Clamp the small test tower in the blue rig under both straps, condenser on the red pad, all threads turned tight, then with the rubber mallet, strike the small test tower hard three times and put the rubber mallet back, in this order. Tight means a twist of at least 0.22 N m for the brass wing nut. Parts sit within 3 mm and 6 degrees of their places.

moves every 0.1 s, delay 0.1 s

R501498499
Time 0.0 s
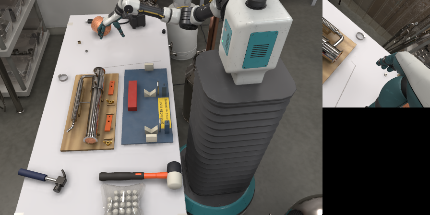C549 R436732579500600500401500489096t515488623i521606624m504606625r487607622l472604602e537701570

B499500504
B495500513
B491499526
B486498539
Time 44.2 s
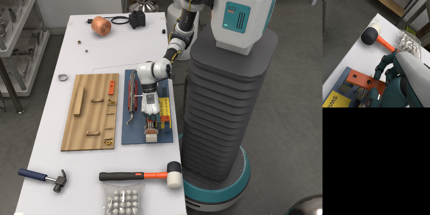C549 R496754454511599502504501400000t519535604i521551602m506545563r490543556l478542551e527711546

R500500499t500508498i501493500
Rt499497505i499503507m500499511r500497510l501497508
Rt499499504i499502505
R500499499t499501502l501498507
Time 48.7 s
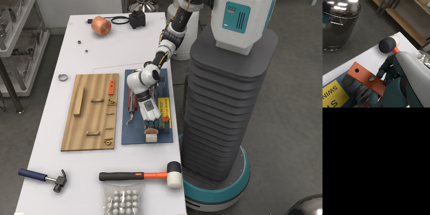C549 R496762453512599498542493410017t516522606i518564607m506543573r490540565l479539559e516710543

Rt501509498i502491496m500500497r500500497
Rt501509498i502490496m500500497r500500497l501501497
Rm500500497
Ri501489496m500500497r500500497l500500498
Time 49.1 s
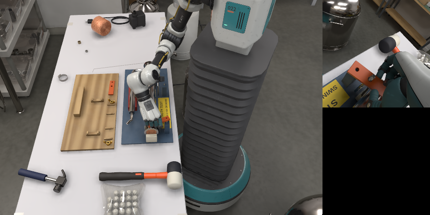C549 R496762453512599499542494410012t517527606i519563607m506543569r490540562l479539556e516710543

Rt500508497m500500497r500501497l500500498
Rm500500497l500501498
hold
Rt501508496m500501497r500501498l500501498
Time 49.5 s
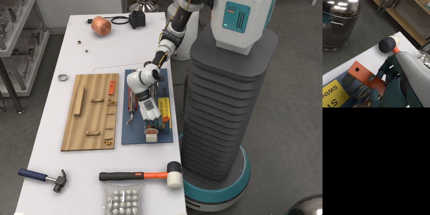C549 R496762453512599499542494410011t517527607i518563608m507543565r490541558l479540553e516710543

hold
R501500499501505501500
R501500500502511501500m500501499r500501499l500501499
R501499500503514502500
R501498500503515502500
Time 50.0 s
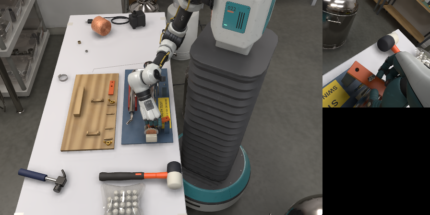C549 R496762453511599499537495407012t517527607i518563608m507545563r490542557l478541551e518710544

R501498501502515502500
R500498501502515501500
R500498501501515501500
R500498501501514502500
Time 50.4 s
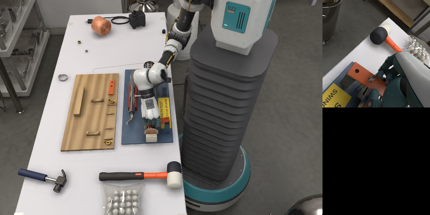C549 R496762454509600501518499402012t516528607i518563608m506545563r490542556l478542551e524711545

R501498500500510501500
R501499499
R500499499500501500500
hold
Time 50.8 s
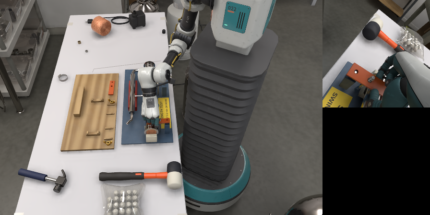C549 R496761454509600500504500400011t516528607i518563608m506545563r490542556l478542551e530711546

hold
R501501499504500503500
R501502499507500505500
R502503498507501506500
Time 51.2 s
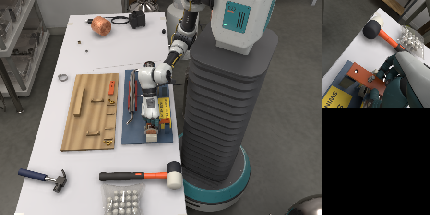C549 R495762455506600503504503400011t517528607i518563608m506545563r490542556l478542551e531712545

R502503499504501505500
R501501499502500503500
hold
hold
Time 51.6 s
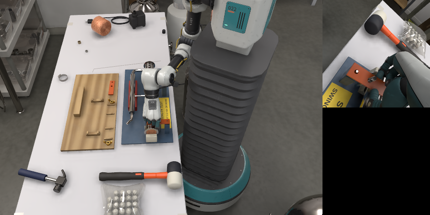C549 R495762455501600509503509400011t517528607i518562608m506545563r490542556l478542551e537714539

Rt500506496i501492496
Rt500502499i500497499
Rt500499500i500501500
Rt500496500i500503500
Rt499494500i499505500
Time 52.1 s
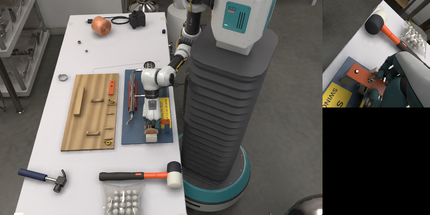C549 R495763455501600509504509400012t517527607i518564608m506545563r490542556l478542551e537714539

R501500499t499488500i498514499m500499505r500499502l501498504
Rt499492500i499511499m500498507r500498506l500499503
Rt500496499m500499508r500500505l501498506
R501498499i500501500m500500506r500499503
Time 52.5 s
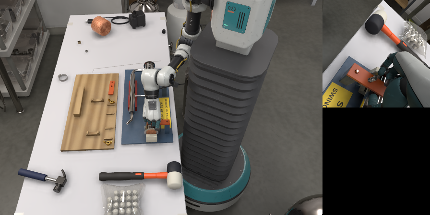C549 R495763455501600509504509400028t516517607i516575607m506544567r490541559l478540554e537714539

R500494499m500500505r500500502l500500503
R500489499r500500502l500500502
R500482499r500500502l500500502
R501475499r500500502
